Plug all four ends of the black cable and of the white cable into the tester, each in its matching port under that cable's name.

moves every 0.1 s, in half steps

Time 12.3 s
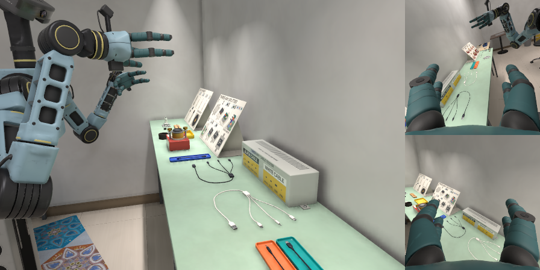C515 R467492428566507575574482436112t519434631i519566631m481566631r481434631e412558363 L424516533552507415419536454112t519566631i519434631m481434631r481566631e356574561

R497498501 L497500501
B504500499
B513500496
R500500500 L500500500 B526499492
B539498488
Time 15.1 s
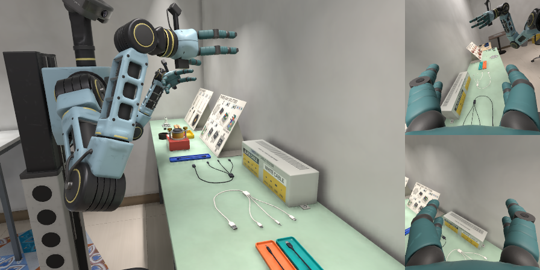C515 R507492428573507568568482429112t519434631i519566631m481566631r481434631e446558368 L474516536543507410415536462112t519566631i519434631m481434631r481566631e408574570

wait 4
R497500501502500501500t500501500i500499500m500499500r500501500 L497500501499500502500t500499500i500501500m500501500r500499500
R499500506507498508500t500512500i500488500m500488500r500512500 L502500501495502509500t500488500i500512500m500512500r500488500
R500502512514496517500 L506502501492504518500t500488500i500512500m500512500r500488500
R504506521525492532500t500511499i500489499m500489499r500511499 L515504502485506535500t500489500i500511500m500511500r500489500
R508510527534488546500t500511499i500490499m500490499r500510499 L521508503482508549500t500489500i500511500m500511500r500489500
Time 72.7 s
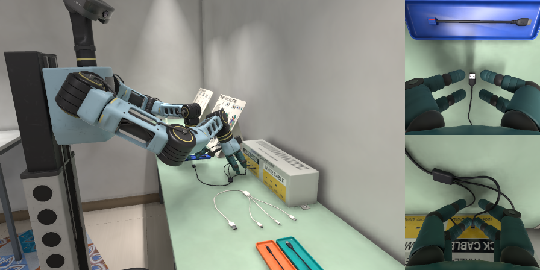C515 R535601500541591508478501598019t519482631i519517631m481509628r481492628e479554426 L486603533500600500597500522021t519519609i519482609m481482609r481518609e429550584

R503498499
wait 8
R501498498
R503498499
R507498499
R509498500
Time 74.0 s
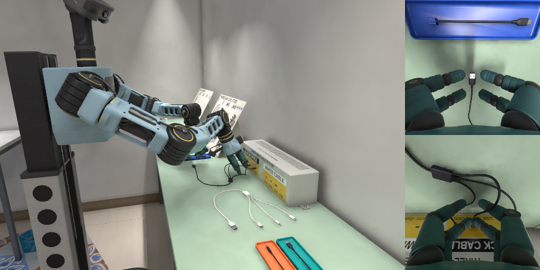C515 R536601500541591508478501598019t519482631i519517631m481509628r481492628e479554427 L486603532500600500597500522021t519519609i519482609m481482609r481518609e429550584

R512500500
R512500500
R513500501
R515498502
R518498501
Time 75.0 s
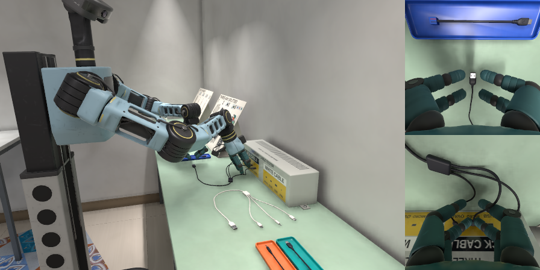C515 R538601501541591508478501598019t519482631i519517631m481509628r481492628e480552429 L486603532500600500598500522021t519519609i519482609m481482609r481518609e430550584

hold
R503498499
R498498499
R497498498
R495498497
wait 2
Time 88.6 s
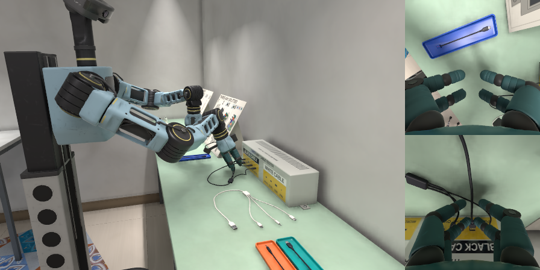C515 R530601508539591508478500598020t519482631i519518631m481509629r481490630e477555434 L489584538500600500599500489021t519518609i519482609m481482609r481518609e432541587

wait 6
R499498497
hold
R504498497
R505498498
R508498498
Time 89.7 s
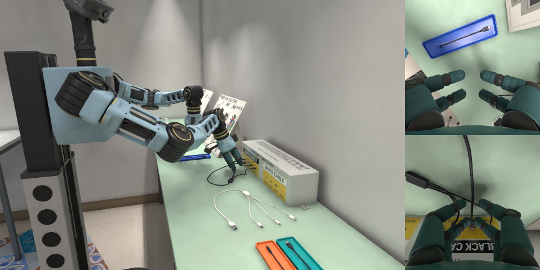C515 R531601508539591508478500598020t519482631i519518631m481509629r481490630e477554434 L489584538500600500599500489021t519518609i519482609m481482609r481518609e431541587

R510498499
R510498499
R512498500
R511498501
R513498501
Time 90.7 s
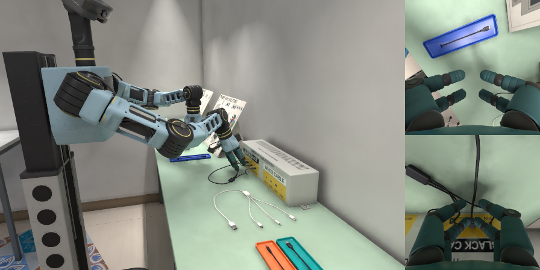C515 R535601509539592509478500598020t519482631i519518631m481510629r481490630e478552436 L488584538500600500599500489021t519518609i519482609m481482609r481518609e432541587

hold
hold
hold
R504498497
R499496497
R495496497
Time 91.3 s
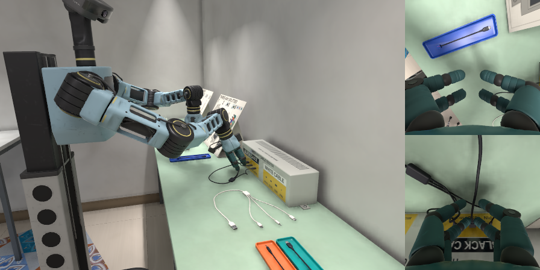C515 R535601509539592509478500598020t519482631i519518631m481510629r481490630e478552437 L489584538500600500599500489021t519518609i519482609m481482609r481518609e432541587

R495498497
R495498497
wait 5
R497496498
hold
hold
Rt500498500i500502500m500507501r500493501
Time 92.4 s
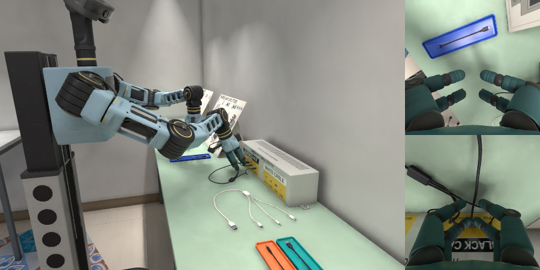C515 R534601509539592508478500598020t519482631i519518631m481509629r481490630e478553436 L489585538500600500599500489021t519518609i519482609m481482609r481518609e431541587

Rm500515502r500486502
R497498496i500502500m500516502r500485502
Rm500509501r500492501
R497496496i500502500m500501500r500499500
R493482496i500501500r500502500
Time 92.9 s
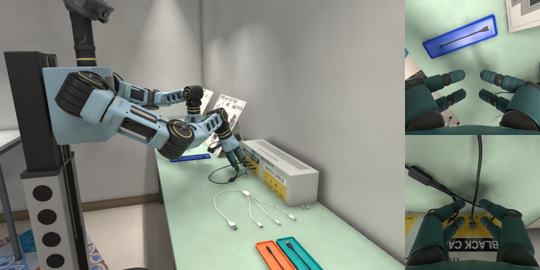C515 R534601509540591509478500598024t519480631i519520631m481523631r481477631e478553436 L489584538500600500599500489021t519518609i519482609m481482609r481518609e431541587

R487464495
R471444491
R456430489m500499500
R444422485
R440420485
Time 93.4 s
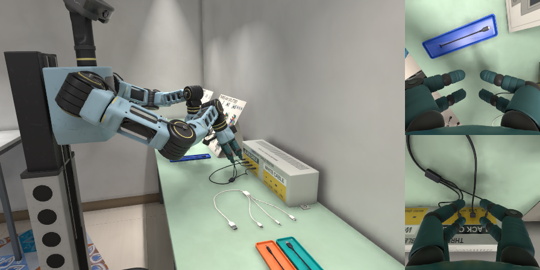C515 R529590508540591509478500598024t519480631i519520631m481521631r481479631e479552432 L489584538500600500599500489021t519518609i519482609m481482609r481518609e431541587

R441424483
R446430486
R454444488
R464456491
R476474494
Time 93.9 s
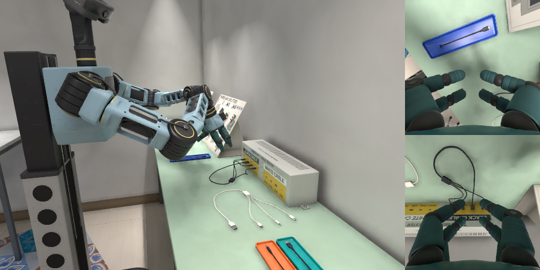C515 R518577505540591509478500598024t519480631i519520631m481521631r481479631e480551429 L489584538500600500599500489021t519518609i519482609m481482609r481518609e431541587

R489486496
hold
hold
hold
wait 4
B500497500
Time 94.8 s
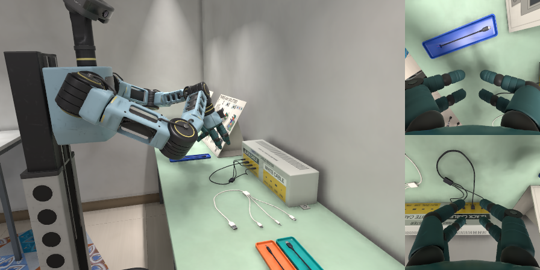C515 R517576505540591509478500598024t519480631i519520631m481521631r481479631e480551430 L489584538500600500599500489021t519518609i519482609m481482609r481518609e432541587

B500487500
B499472501
B499458502
B499447502
B499439502
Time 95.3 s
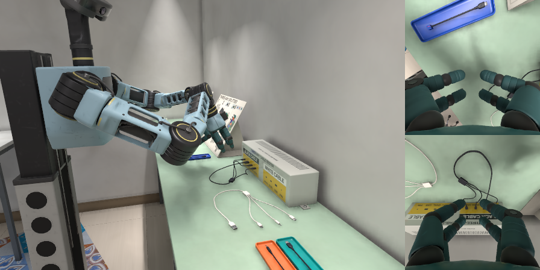C515 R520576490540591509478500597024t519480631i519520631m481521631r481479631e484551414 L491584523500600500599500489021t519518609i519482609m481482609r481518609e435541572

R500500500 B498436502
B498437502
B498443502
B499452502
B499464501
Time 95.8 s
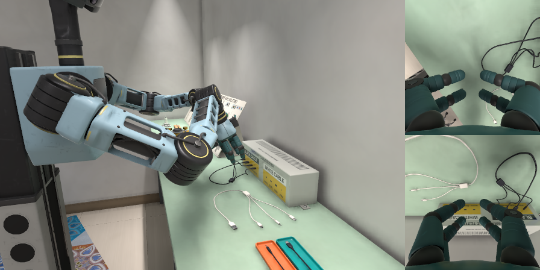C515 R526576461539591509477500597024t519480631i519520631m481521631r481479631e490551386 L497584493500600500600500490021t519518609i519482609m481482609r481518609e439541543

B500478500
L497500505
hold
hold
hold
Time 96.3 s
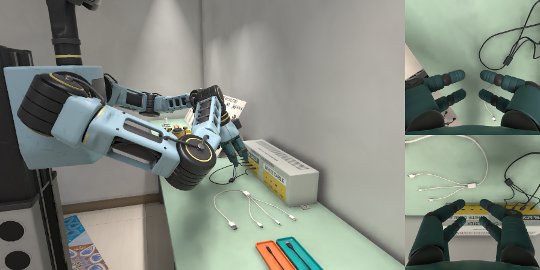C515 R527576457539591509477501597024t519480631i519520631m481521631r481479631e491551381 L498585489500600500600500490021t519518609i519482609m481482609r481518609e440541538

hold
hold
Rt500495501i500505501m500504501r500496501
Rt500482504i500518504m500518504r500482504
Rt500466503i500534503m500534503r500467503
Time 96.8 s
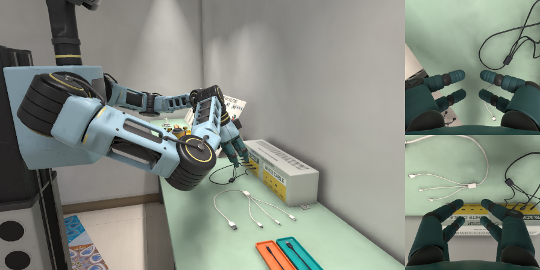C515 R527576457539591509477500597036t519474633i519526633m481525632r481474633e491551381 L498584489500600500600500490021t519518609i519482609m481482609r481518609e440541538

Rt500464500i500539499m500538500r500461499
Rt500472496i500530496m500530496r500470496
hold
hold
hold
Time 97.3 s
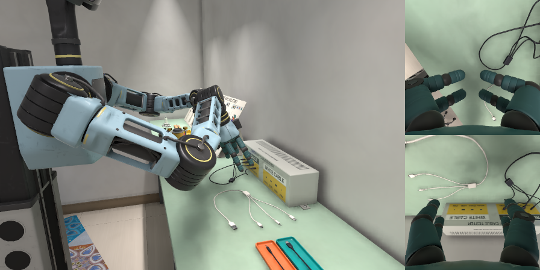C515 R527576457539591509477500597112t519435631i519564632m481564632r481436632e491551381 L498584489500600500600500490021t519518609i519482609m481482609r481518609e440541538

hold
Rm500501500 Lt500503505i500497505m500496505r500503505
Lt500516517i500484517m500484517r500516517
Lt500532522i500466522m500466522r500534522
Lt500541515i500460516m500460516r500540516
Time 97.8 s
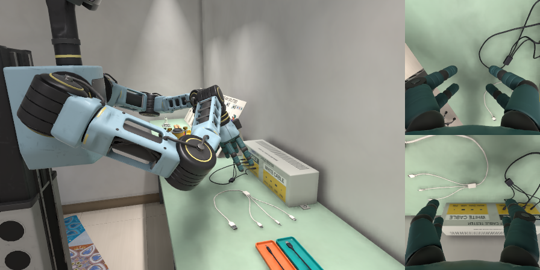C515 R527576457539591509477500597112t519434631i519565631m481566631r481435631e491551381 L498584489500600500600500490066t519542629i519460628m481460629r481540629e440541538

Lt500529506i500467507m500467507r500533507
Lm500481500r500519500
Lt500506499
hold
Rt500503500i500497500m500496500r500503500 Lt500499500i500503500m500503500r500497500
R501494494497494501500t500512500i500488500m500488500r500512500e508486498 L501494494498498499500t500488500i500512500m500512500r500488500
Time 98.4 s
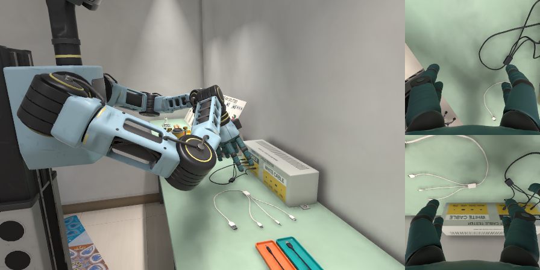C515 R527576457539591509477500597112t519435631i519565631m481565631r481435631e491551381 L498584489500600500600500490112t519565631i519435631m481435631r481565631e440541538

R506490490492488502500t500512500m500488500e517472491 L505488487497496498500m500512500r500488500
R515480481485476506500t500511500i500489500m500489500r500511500e525456489 L511480476494492499500t500490499i500510499m500511499r500489499
R521474475478464511500t500511500i500489500m500489500r500510500e530440487 L517472466492488498500t500489499i500510499m500511499r500489499
R528466465473454515500t500512495i500489498m500489497r500511498e529434484 L525464455489484496500t500488500i500511500m500511500r500488500
R535464458470444517500t500511490i500489493m500489492r500510494 L530456446487482495500t500488500i500512500m500512500r500487500
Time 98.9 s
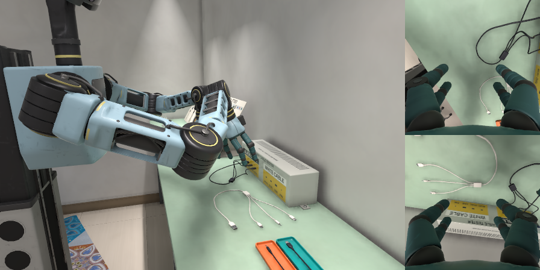C515 R530573453534594506460509591077t519455630i519547631m481547631r481452631e495542378 L501581484501600496600499496078t519546631i519452631m481453631r481547631e443541536

R540464453469440519500t500517482i500487486m500486485r500512487 L534454439484480496500t500487500i500512500m500513500r500487500
R542468450470436522500t500514485i500485483m500484484r500516483 L536456435484478496500t500488500i500511500m500512500r500488500
R544472449471434523500t500511489i500487486m500487487r500514486 L538460432482476495500t500488500i500512500m500512500r500488500
R545478447475434525500t500508494i500490489m500490490r500510489 L539464430482474495500t500488500i500512500m500512500r500488500
R547488444477432524500t500509497i500492494m500492494r500508493 L539470426482474495500t500488500i500512500m500512500r500488500
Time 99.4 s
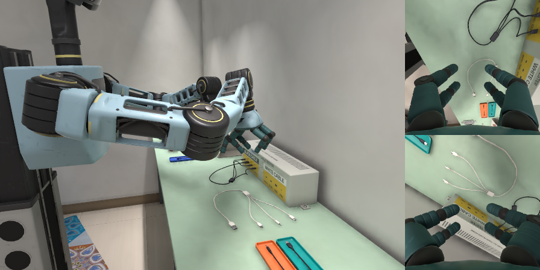C515 R539567444519598497423516562037t519475611i519528613m481527612r481472613e499532377 L508572471505599485599496512042t519527631i519469631m481470631r481529631e451541529

R551498441482432524500t500505499i500492497m500492497r500507496 L543478423482472495500t500495500i500512500m500512500r500489500
R553514438486430524500t500504500i500497499m500497499r500508498 L546488418481472497500t500495500i500506500m500505500r500495500
R556528433491430525500i500495499m500495499r500505499 L548500414481470497500i500506500m500505500r500496500
R559548430495428522500t500503498i500497498m500497498r500503498 L550516409480468496500t500496499i500506498m500505498r500495498
R561566427499428518500t500501500i500497500m500497500r500502500 L552532406481466494500t500499500i500503500m500502500r500498500
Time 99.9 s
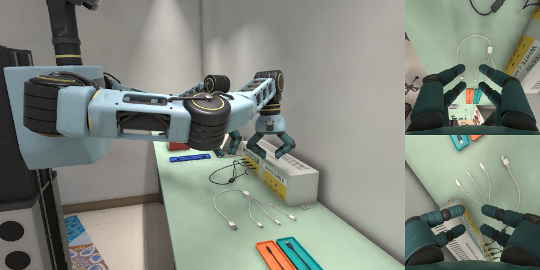C515 R548569433504600493403506522023t519481610i519521609m481520609r481481609e500527376 L517570457510596476595497530023t519519631i519480631m481481631r481519631e459542519

R560584426504430514500i500498500r500501500 L552548406481466494500
R559596427509436509500 L551560407482466495500
R550600434510444503500 L545564415483470493500
R543598444511452497500 L538566427485474494500
R530592459507464495500 L526562448490482494500
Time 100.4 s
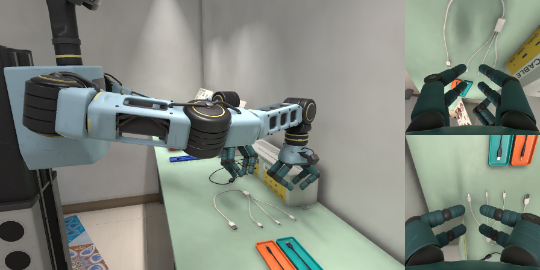C515 R561589418498600498403497475020t519482610i519518609m481518609r481482609e499532375 L529581437520592467586500552020t519518631i519482631m481482631r481518631e463547506

R517584473506478494500 L515558469493488496500
R507570488 L507550488
R501556498 L500540496
R497536501 L498526499
hold
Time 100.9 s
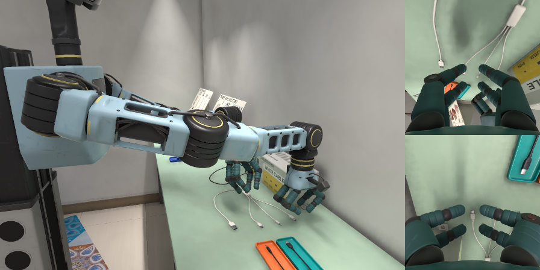C515 R564602414500600500406500465020t519482610i519518609m481518609r481482609e498536376 L531591433523591465583500556020t519518631i519482631m481482631r481518631e462551503

hold
hold
hold
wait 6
R495498502 L498498503
hold
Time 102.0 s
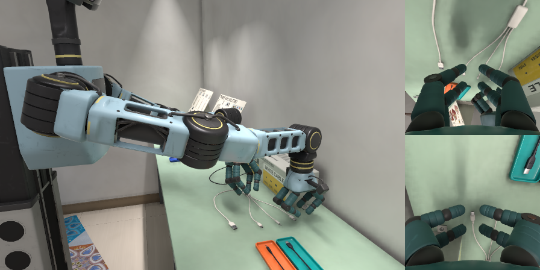C515 R564603415500600500406500465020t519482610i519518609m481518609r481482609e498537376 L531592433523591465583500556020t519518631i519482631m481482631r481518631e462551503

hold
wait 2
R494506503500498500500
R494516506500496500500
R493530508
R493540508500496500500
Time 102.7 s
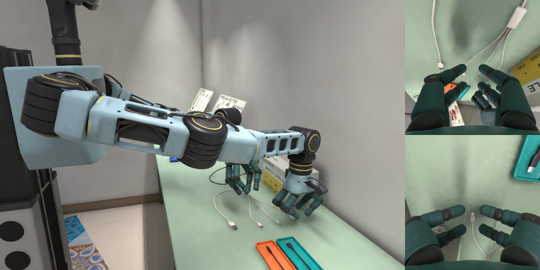C515 R563605415500600500407500464020t519482610i519518609m481518609r481482609e497537378 L531592433523591465583500556020t519518631i519482631m481482631r481518631e462551503

R493538505
R494530503
R496520500
R496512500
R496508500
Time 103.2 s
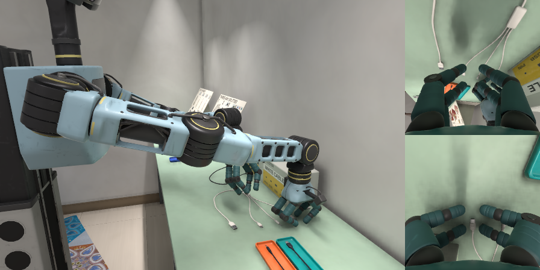C515 R563612416500600500407500463020t519482609i519518609m481518609r481482609e496538384 L531592433523591465583500556020t519518631i519482631m481482631r481518631e462551503

R494506499
hold
R494506499t500499500
L500500500
hold
Rt500499501i500501501m500501501r500500501
hold
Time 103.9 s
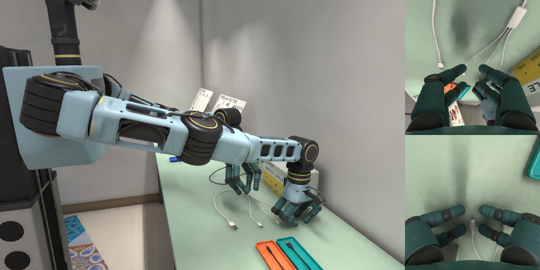C515 R563612416500600500407500463019t519482608i519517608m481517608r481482608e496538385 L531592433523591465583500556020t519518631i519482631m481482631r481518631e462551503

hold
R497498498
R496492495
Rt500499502i500501502
R496492495i500501501
Rt500501500
Rt500501499i500499499
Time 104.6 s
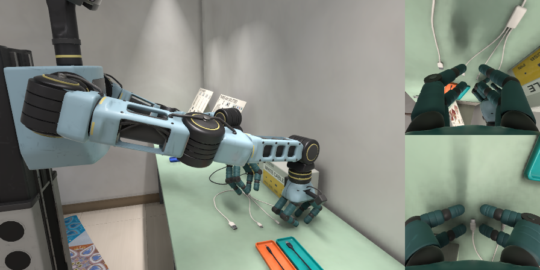C515 R563611416500600500407500463021t519481610i519519610m481518609r481482609e496538383 L531592433523591465583500556020t519518631i519482631m481482631r481518631e462551503

hold
hold
Rt500505500i500495500m500495500r500505500
hold
Rt500505500i500495500m500495500r500505500
Rt500505500i500495500m500495500r500505500
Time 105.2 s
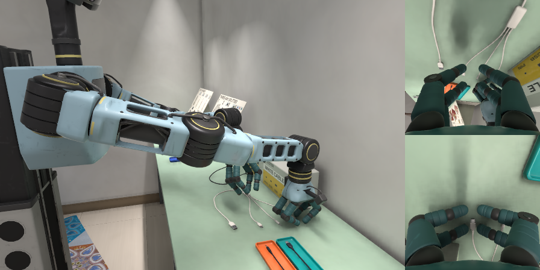C515 R563611416500600500407500463012t519486609i519514609m481514609r481486609e496538383 L531592433523591465583500556020t519518631i519482631m481482631r481518631e462551503

Rt500505500i500495500m500495500r500505500
Rt500505500i500495500m500495500r500505500
Rt500505500i500495500m500495500r500505500
Rt500504500i500495500m500500499r500500499
Rt500502499i500497499m500497498r500503498 L500504500
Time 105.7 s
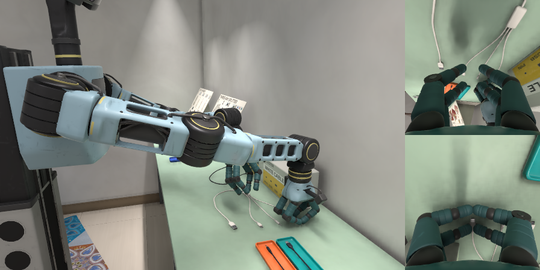C515 R563611416500600500407500463000t519494610i519507610m481509610r481492610e496538382 L531592433523591465583500556020t519518631i519482631m481482631r481518631e462551503

R496498500t500501498i500498498m500497498r500503498 L503510499
R493488501500498500500t500502498i500498497m500496498r500504498 L505518496500498500500
R490474501i500498498 L508526493
R474464502500492500500m500496498r500504498 L510532490500496500500
R448464499500484500500 L513532484
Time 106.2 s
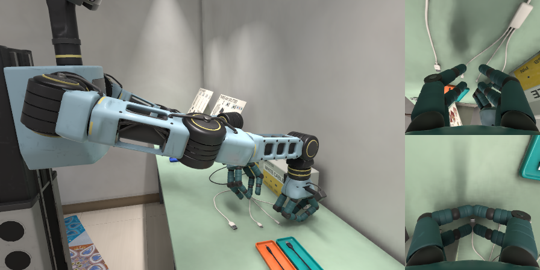C515 R563608416500600500408500462000t519494609i519507609m481509609r481492609e497538378 L533596432523591465582501557020t519518631i519482631m481482631r481518631e462552501

R423470494500474500500 L515530481
R409474491500470500500e491524397 L513526480
R414478491499470502500t500501499e487520420 L511522481
R430482493501476503500 L508516486
R454490497501484503500 L506510490
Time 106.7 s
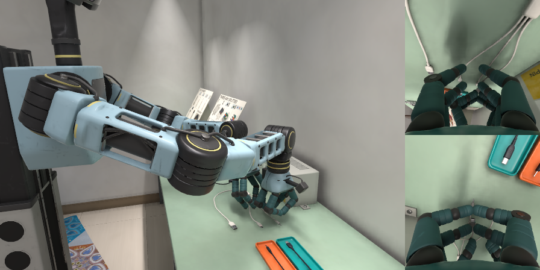C515 R548603415501600500416501446000t519494609i519507609m481509610r481492610e495542359 L535601428523591466582501558020t519518631i519482631m481482631r481518631e463553496

R473494499t500501499
R488498500499496502500
Ri500499499
R497498501
hold
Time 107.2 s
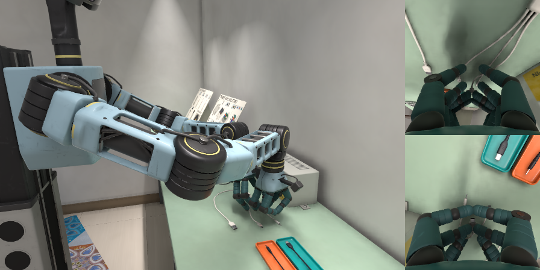C515 R545603415500600500418500443000t519494609i519507609m481509610r481492610e495543356 L536602427524591466582500558020t519518631i519482631m481482631r481518631e463553495

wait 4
R499500502
hold
hold
hold
L500500496
L503502490
L505502487
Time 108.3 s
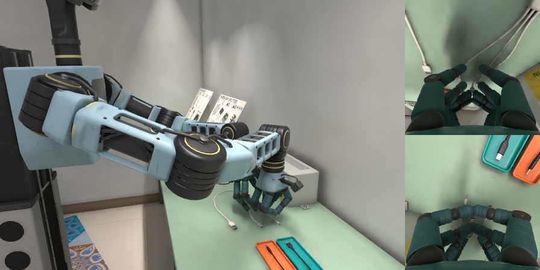C515 R545603415500600500418500443000t519494609i519507609m481509610r481492610e495543357 L536602427524591466582500558020t519518631i519482631m481482631r481518631e463553494

L506502490
hold
hold
hold
hold
hold
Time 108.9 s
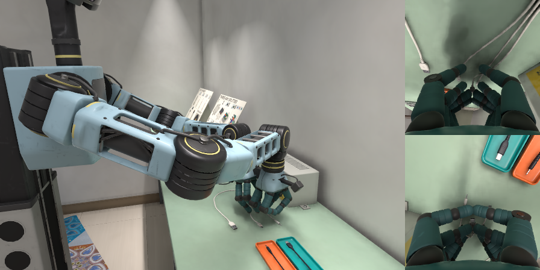C515 R545603415500600500418500443000t519494609i519507609m481509610r481492610e495543357 L537603425524591466582500558020t519518631i519482631m481482631r481518631e464552492

Lm500514496r500486496
Lm500515495r500485495
Lm500514495r500486495
Lm500513494r500486494
Lm500514493r500486493
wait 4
Rt500499500i500500499m500497498r500503498
Rt500494500i500504500m500502499r500498499
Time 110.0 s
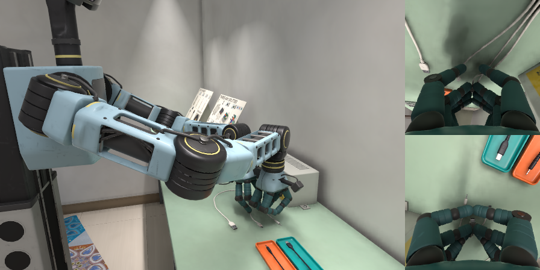C515 R545603415500600500418500443000t519494609i519507609m481509610r481492610e495543357 L537603425524591466582500558020t519518631i519482631m481491629r481508629e464552492

Rt500489500i500510500m500508499r500492499
Rt500489501i500511501m500509500r500490500
Rt500493500
Ri500503500r500496500
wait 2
R498490499
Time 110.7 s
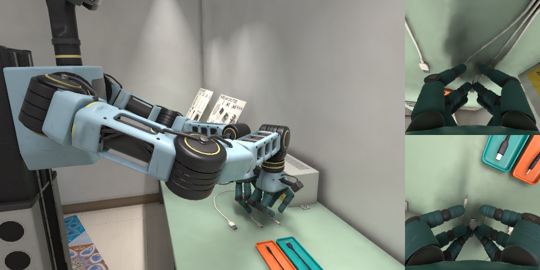C515 R545603415500600500418500443020t519482609i519518609m481518609r481482609e495543357 L537603425524591466582500558020t519518631i519482631m481491629r481508629e464552492

R503478495
R510468487500506500500
R522464478500514500500
R531480474500524500500 L494496506500494500500
R536508472500532500500 L490492515500484500500
